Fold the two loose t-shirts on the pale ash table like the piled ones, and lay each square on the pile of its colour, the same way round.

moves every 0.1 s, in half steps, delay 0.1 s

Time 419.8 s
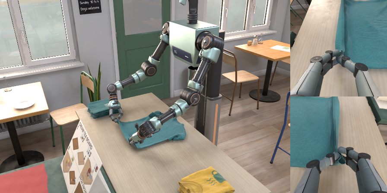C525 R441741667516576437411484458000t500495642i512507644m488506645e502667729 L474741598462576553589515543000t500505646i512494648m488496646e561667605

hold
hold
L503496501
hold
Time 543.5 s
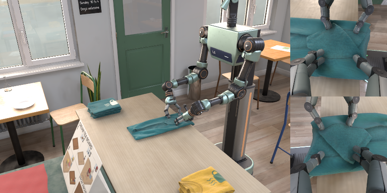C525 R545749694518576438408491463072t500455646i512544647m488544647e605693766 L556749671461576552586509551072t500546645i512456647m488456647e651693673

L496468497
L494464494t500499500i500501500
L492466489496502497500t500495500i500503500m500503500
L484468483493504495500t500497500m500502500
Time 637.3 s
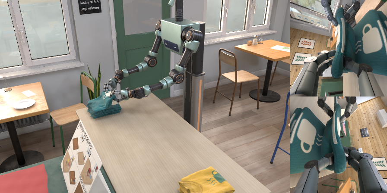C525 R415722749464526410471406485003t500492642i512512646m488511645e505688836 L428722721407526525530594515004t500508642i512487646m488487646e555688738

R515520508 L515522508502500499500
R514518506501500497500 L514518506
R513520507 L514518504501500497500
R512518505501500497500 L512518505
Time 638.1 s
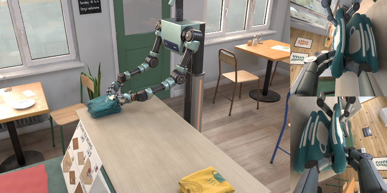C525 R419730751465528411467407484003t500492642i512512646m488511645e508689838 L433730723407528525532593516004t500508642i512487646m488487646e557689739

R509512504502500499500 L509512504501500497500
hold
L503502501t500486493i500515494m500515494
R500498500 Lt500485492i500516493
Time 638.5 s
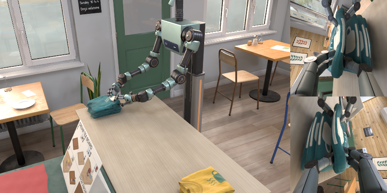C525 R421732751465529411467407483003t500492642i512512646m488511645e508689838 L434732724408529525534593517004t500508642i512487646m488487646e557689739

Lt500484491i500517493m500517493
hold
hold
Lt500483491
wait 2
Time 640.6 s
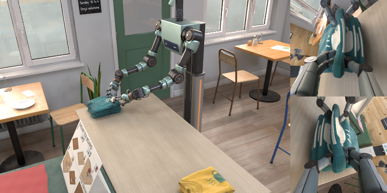C525 R420734751477550417441425471005t500490643i512512646m488512646e503687835 L434735724419549531557577528006t500510643i512487646m488487646e553687736

R503492501513500473500t500492502m500504501 L503494501511500478500t500508503
R503494501512500476500m500504501 L503494501509500479500t500507501m500497500
R503496501508498485500t500496501 L504496503507500487500t500506501
R504498503505498493500i500501500m500503501 L504498503503500494500t500506501i500499500m500497500
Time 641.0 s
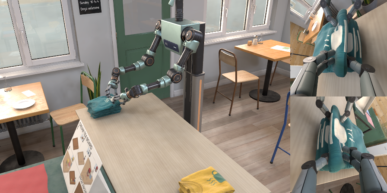C525 R420734751487561422428440464018t500482645i512517647m488517647e498684833 L434734724426558535568565534017t500518645i512484647m488483647e549685735

R505500502503500496500 L504500503503500494500t500505501i500499500
R505500502503500494500t500496500i500503500m500504500 L504500503505500488500t500507501i500497500m500497500
R504500500507500487500m500502500 L504502503509500482500t500507501m500498500
R503500501510500481500t500494500i500504500m500502499 L503502501512500476500t500509501i500496500m500498500
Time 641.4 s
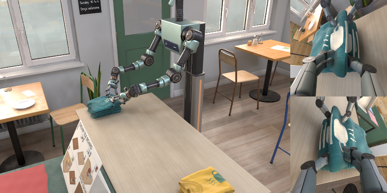C525 R421734752491564424425445463022t500480645i512519647m488521647e496683832 L434734724431562537572559536022t500520645i512481647m488480647e547684734

R503500501509500479500t500494501 L503502501514500475500
R504500503509500479500t500493501i500504500m500503500 L505502502512500476500t500510501i500496500m500497500
R504500503510500481500t500493501m500503500 L506502503511502478500m500497500
R504500503509500484500t500492501i500504500m500505500 L506502503509502479500t500510501i500496500m500495500
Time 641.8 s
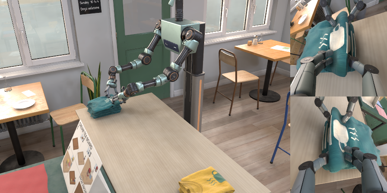C525 R421734752501570429418459459032t500474646i512522647m488523647e491679829 L435734724442569543581542541031t500525645i512478647m488477647e541679730

R505498502507500487500t500495500 L505502502508500485500t500509501m500496500
R505498502505500493500t500499500i500504500m500505500 L505502502504500491500t500510500i500496500m500494500
R506498503503500494500 L505498502503500494500t500501500
R505498502502500495500t500500499i500504500m500504500 L506498503503500494500t500498499i500496499m500495499
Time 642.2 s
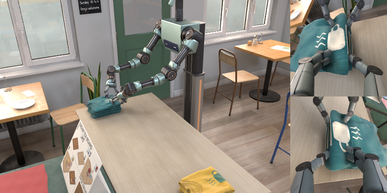C525 R422734752506573431416467458040t500470646i512526647m488529647e489677828 L436735725448572546584533542045t500535646i512474647m488471647e538677729

R504498503502500495500 L505498502502500495500t500496500i500497500
R504498503502500495500t500497500i500504500m500504500 L504498503502500495500t500499500i500496500m500495500
R504498503503500494500m500504499 L504498503502500495500m500496500
R506498503t500496500i500504499m500505499 L505498502503500496500t500503500i500496500m500495500
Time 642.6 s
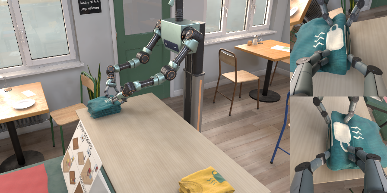C525 R423734753508573432414471457046t500468646i512530647m488533646e488676828 L437735725451573547585530543046t500532646i512470647m488467646e537676728

R505498502503500496500i500503500 L506498503503500496500
R506498503503500496500t500496500i500504500m500504500 L506498503503500496500t500504500i500496500m500495500
R505498502503500496500 L505498504502500495500
R505498502503500496500t500496500i500504500m500504501 L505498502503500496500t500504500i500496500m500496501
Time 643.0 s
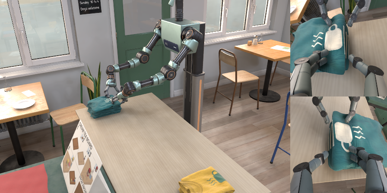C525 R424734753510574434414474457054t500465645i512534647m488537646e488676828 L437735725453574548586526543054t500535646i512466647m488463646e537676728

R505498502503500496500 L505498502503500496500
R506498503t500496500i500504500m500504501 L505500502503500496500t500504500i500495500m500495501
R505498502501500497500m500504500 L505498504
R505500502502500495500t500496500i500504500m500505500 L506498503501500497500t500504500i500495500m500495500
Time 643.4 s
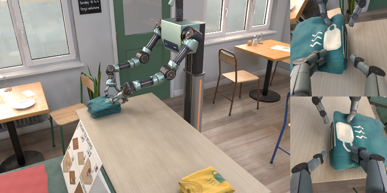C525 R425734753512575435413476457061t500461645i512538647m488541647e488676828 L438734726455574549587524543061t500539646i512462647m488459647e537676728

R505498502 L506500503503500496500i500497500
R506498503i500503500
L503498501501500497500
Ri500501500m500500501 L503498501
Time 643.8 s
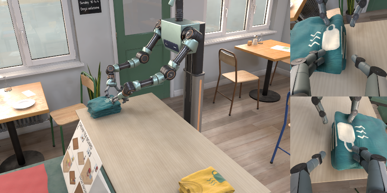C525 R425734754513575435413478457067t500458645i512541647m488544646e488676828 L439734726456575550587522544067t500542646i512459647m488456646e537675728

Rm500499500 Lm500500501
Rm500498500 Lm500501501
Rm500497500
Lm500502500
Rm500497500
R503496501t500498500i500502500m500498500 L503498501t500502500i500498500m500501500
R503488501 L504488503
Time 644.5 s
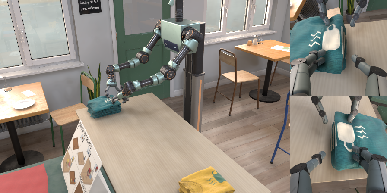C525 R425734754513575435413478457067t500458645i512541647m488543647e488676828 L439734726456575550587522544067t500542646i512459647m488457647e537675728

R504476503t500497500i500503500m500501500 L505476502t500503500i500497500m500498500
R502464504 L504464500
R503458505t500496500i500504500m500504500 L504458498t500504500i500496500m500496500
R499454507t500495500i500505500m500505500 L506454494498500501500t500505500i500495500m500495500
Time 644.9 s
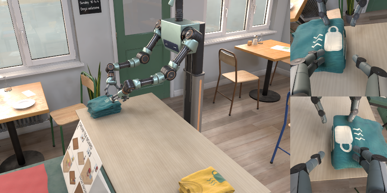C525 R425728754513575435413478457072t500455645i512544647m488544647e489677828 L439728726456575550587522544072t500545646i512456647m488456647e538677728

R497454511500500504500t500496500i500504500 L506454490497500504500
R492450515t500494500i500507500m500507500 L508450485496500505500t500507500i500493500m500494500
R490450519500500504500t500497500i500504500m500504500 L508450480495500503500t500504500i500496500m500496500
R487450523501500506500t500492500i500508500m500508500 L509450475495500503500t500508500i500492500m500492500
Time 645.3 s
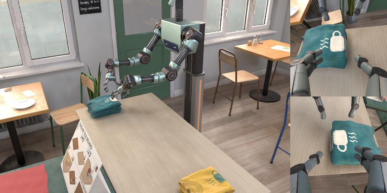C525 R423719757511575435413475457084t500449645i512550647m488550647e489677830 L440719723455575548587525543085t500552646i512450647m488450647e540678728

R484450525501500506500t500497500i500503500m500503500 L508448473496500505500t500503500i500497500m500497500
R484450526501500506500t500491500i500509500m500509500 L510450472495498503500t500509500i500491500m500491500
R483450527501502506500t500498500i500502500m500502500 L509452470495498503500t500502500i500498500m500498500
R484452526501502506500t500491500i500509500m500509500 L509452470495498503500t500509500i500491500m500491500
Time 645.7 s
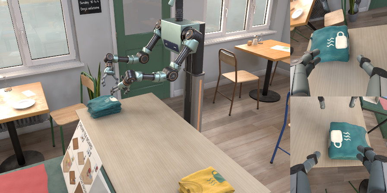C525 R420709762507576436414472457098t500442646i512557647m488557647e487677833 L442709717453576544586528543099t500559646i512443647m488443647e541678725

R483452527501502506500t500498500i500502500m500502500 L509452470495498503500t500502500i500498500m500498500
R484456525501500506500t500491500i500509500m500509500 L509456470494500501500t500509500i500491500m500491500
R485460524501500506500t500498500i500502500m500502500 L508460473494500501500t500502499i500497499m500497499
R486462521501502506500t500492500i500508500m500508500 L509462475495498503500t500507499i500492499m500493499
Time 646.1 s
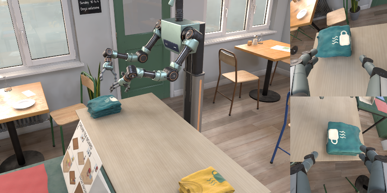C525 R416700768503577437415468457111t500435646i512564647m488564647e484676836 L443700710451577541585531542112t500565646i512436647m488436647e540676721

R488464520501502506500t500498500i500502500m500502500 L509464479495498503500t500502500i500497500m500497500
R491470518t500494500i500506500m500506500 L509470482495500503500t500506500i500494500m500494500
R494476514502500504500 L507474483
R497484508 L504484491498500501500
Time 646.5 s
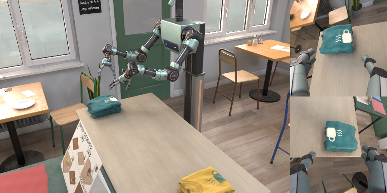C525 R413694771500578437416466458121t500431646i512569647m488568647e483675838 L444694706450578538584534542121t500570646i512431647m488431647e541675719

R499492503
hold
hold
hold
hold
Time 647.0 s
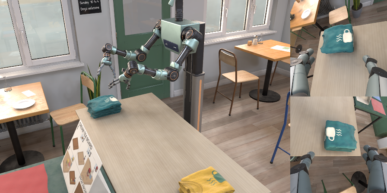C525 R413693772500578438416466458125t500429646i512571647m488570647e482674839 L444693705450578537584534542125t500572645i512430646m488429647e541675718

L503500501
hold
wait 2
L504506495497500504500t500491500i500509500m500508500
L507514492497500508500t500487500i500512500m500512500
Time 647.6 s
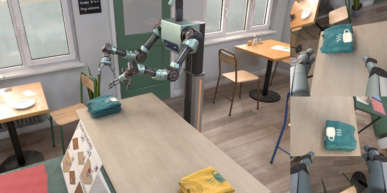C525 R413693772500578438416466458125t500429646i512571647m488570647e482674839 L444694705449578537584535542125t500571645i512430646m488430647e541675718

L508520489497502511500i500512500m500511500
L510522488496502514500t500493500i500511500m500511500
L510526485495502516500t500495500i500512500m500511500
L510530485495502516500t500495500i500512500m500511500
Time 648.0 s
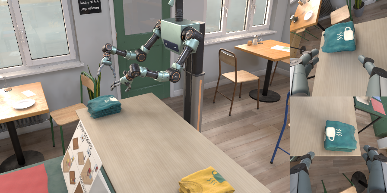C525 R413693772500578438416466458125t500429646i512571647m488570647e482674839 L446698703444574536581543540097t500558646i512445647m488444647e547679717

L511530483493502517500t500494500i500512500m500511500
L511532483493504517500t500493500i500512500m500511500
L511534483492504520500t500492500i500512500m500511500
L512536480492502520500t500491500i500512500m500512500
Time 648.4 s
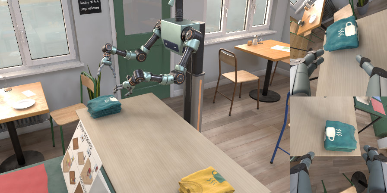C525 R413693772500578438416466458125t500429646i512571647m488570647e482674839 L447705699436568534576554536076t500551646i512459647m488457647e555682716

L513538482493502522500t500491500i500512500m500512500
L511538483493504522500t500491500i500512500m500512500
L512540485493504522500t500491500i500505500m500511500
L511540483493504522500t500488500i500505500m500506500
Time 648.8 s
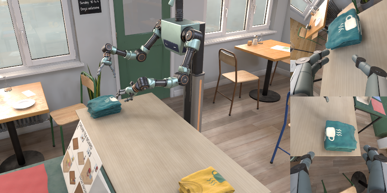C525 R413693771500578438416466458125t500429646i512571647m488570647e482674839 L449713695427559533568567531052t500540646i512473647m488471647e562685715

L512540485492502520500t500488500i500503500m500505500
L510540485492502520500i500501500m500501500
L511540487493504522500t500494498i500507498m500507498
L511538487493504522500t500496500i500501500m500501500
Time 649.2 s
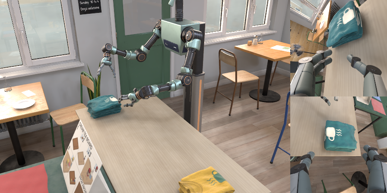C525 R413693771500578438416466458125t500429646i512571647m488570647e482674839 L451722692419549532558577526035t500528646i512476647m488476647e566686715

L510538488492502520500t500494498i500504499m500505499
L511536490493502517500t500488497i500507498m500507498
L509534491493502517500t500499500i500499500m500498500
L509532491493502517500i500497501
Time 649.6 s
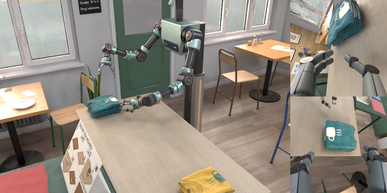C525 R413693771500578438416466458125t500429646i512571647m488570647e482674839 L453730689414539532547586521020t500519643i512482645m488482645e567686714

L507530492495502516500
L508528494494504514500
L506522494495504512500
L505520497497502511500
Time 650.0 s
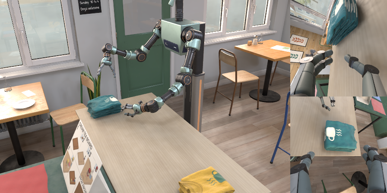C525 R413693771500578438416466458125t500429646i512571647m488570647e482674839 L454736687410531532537591517029t500523645i512478646m488477646e563684712

L504510498
L503502501
L503496501498500501500
hold
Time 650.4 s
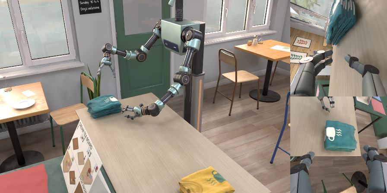C525 R413693771500578438416466458125t500429646i512571647m488570647e482674839 L454738686409527532534593516029t500524645i512477646m488477646e561683712

hold
R507498505 L504486503501498493500t500503500i500497500m500498500
R512498510t500499500m500501500 L506476503502496487500t500505500i500495500m500495500
R516496514503502501500 L510468506502496483500t500505500i500495500
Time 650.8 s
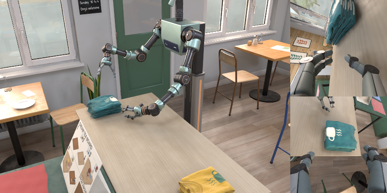C525 R413693772500578438416466458125t500429646i512571647m488570647e482675839 L454738686410529532535592516030t500524645i512477646m488477646e562684712

R518496517 L511464508504496482500t500504500i500496500m500496500
R519498519504500498500 L511460508505494479500t500505500i500495500m500495500
R519498519504500498500i500501500 L513458507506494477500m500495500
R521498518 L514456509505494475500t500507500i500493500m500493500
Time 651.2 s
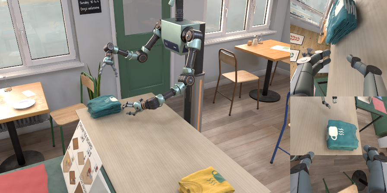C525 R417693775499579439416467458126t500427646i512571647m488571647e484677842 L456730688414542529548585520043t500531645i512471647m488471646e572687714

R524498519504502500500 L516456509507494474500t500504500i500496500m500496500
R525496521 L518454513507494474500t500508500i500492500m500492500
R525496521504500500500t500499500 L520454512506494477500t500504500i500496500m500496500
R526498523504500500500 L523456513505494479500t500509500i500490500m500491500
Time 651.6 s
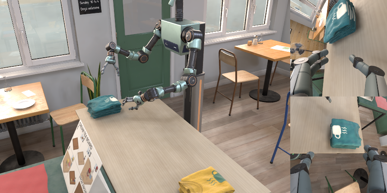C525 R421693779499581441415468458126t500427646i512572647m488571647e487680845 L460722690422556527562574526056t500537645i512464647m488464646e575687714

R525498525504502500500 L525456514505494479500t500503500i500496500m500496500
R526496524504502500500 L529456516505494479500t500510500i500490500m500490500
R526496524i500501500m500501500 L530456518504496482500t500503500i500497500m500496500
R526496524504500500500 L531458520504496482500t500511500i500489500m500489500
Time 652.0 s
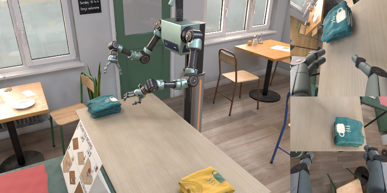C525 R426692784498583444415469458126t500426646i512572647m488572647e490682849 L465713692430566526571563531072t500545645i512456647m488456646e577687713

R526498524 L531462520505496479500t500503500i500497500m500497500
R526496523504500500500 L534462521505496479500t500511500i500489500m500490500
R526498523504502500500 L535464522504496482500t500503500i500497500m500497500
R526498523504502500500 L536464522504496482500t500511500i500490500m500489500
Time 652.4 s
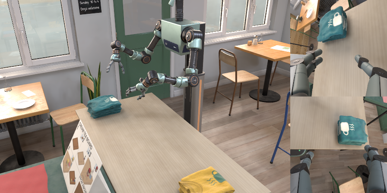C525 R432692788498584446415471457126t500426646i512573647m488573647e493684853 L472706696439575526578552535088t500553645i512448647m488448647e577687711

R526498523504500498500 L535468522504496482500t500502500i500498500m500498500
R525496521504500498500 L534468521504496482500t500510500i500491500m500491500
R525496521t500499500i500501500m500501500 L532470522505496484500t500501500i500498500m500499500
R522498520504500500500 L532472522503496485500t500509500i500490500m500490500
